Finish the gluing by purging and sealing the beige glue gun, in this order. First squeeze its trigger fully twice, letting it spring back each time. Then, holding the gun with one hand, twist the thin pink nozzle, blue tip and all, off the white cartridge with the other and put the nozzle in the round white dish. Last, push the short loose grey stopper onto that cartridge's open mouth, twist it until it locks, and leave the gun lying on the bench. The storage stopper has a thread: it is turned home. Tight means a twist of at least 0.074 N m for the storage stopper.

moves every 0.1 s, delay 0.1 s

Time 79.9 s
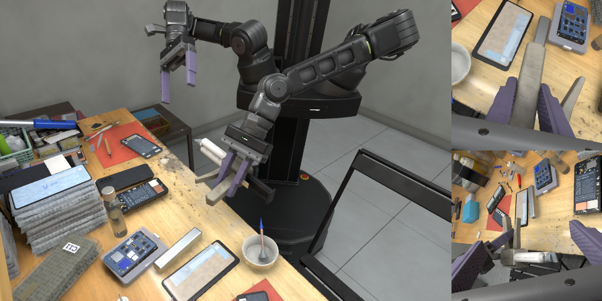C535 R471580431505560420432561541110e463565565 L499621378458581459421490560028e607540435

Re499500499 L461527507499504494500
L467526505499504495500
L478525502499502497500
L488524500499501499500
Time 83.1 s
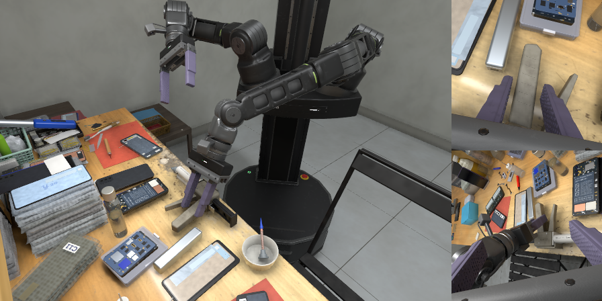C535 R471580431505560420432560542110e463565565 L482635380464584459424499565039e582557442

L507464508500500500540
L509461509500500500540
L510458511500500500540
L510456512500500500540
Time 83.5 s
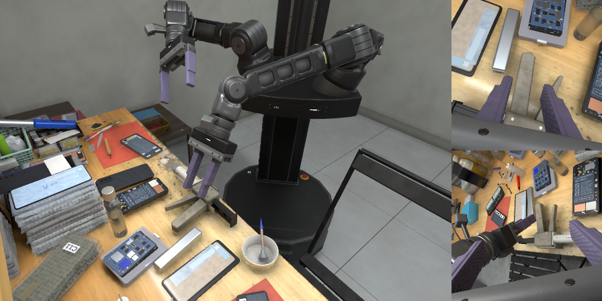C535 R471580431505560420432560541110e463565565 L484622383464584459424499565039e587548441

L511457512500500499540
L511459512501500499540
L508464510501500500540
R501499501 L506474507500500500540
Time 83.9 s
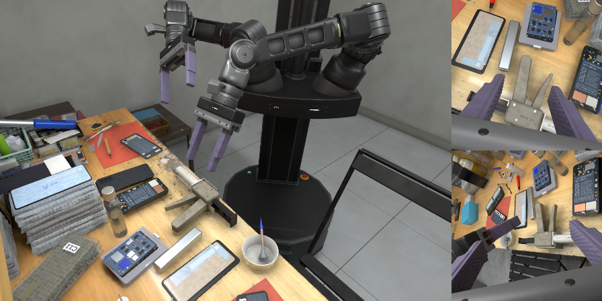C535 R471580431505560420432561541110e463565565 L489601388464584459424499565068e594534442

L504485505500500500537
L502493503
L502498501
hold
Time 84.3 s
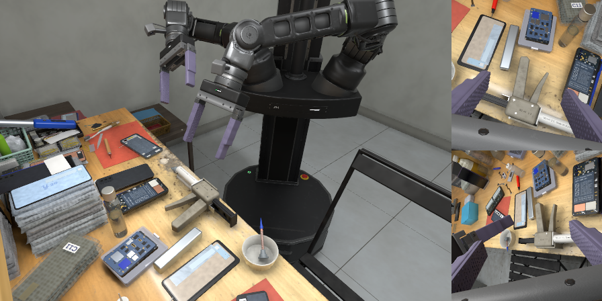C535 R470580431505560420432560542110e463565565 L490596390464584459424499565104e595532442

hold
hold
hold
hold
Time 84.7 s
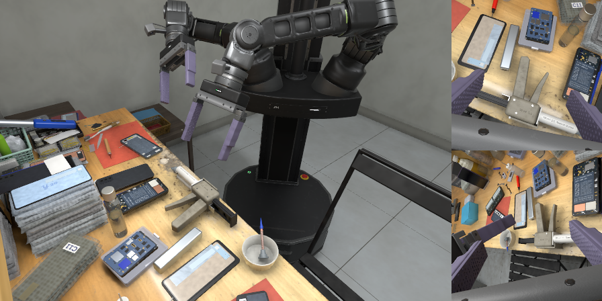C535 R470580431505560420432560542110e463565565 L490596390464584459424499565110e595532442

hold
hold
hold
hold
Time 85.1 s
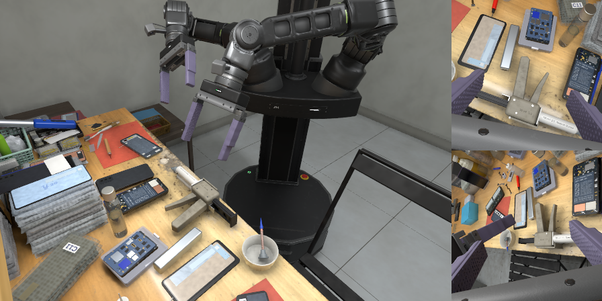C535 R470580431505560420432560542110e463565565 L490596390464584459424499565110e595532442

done
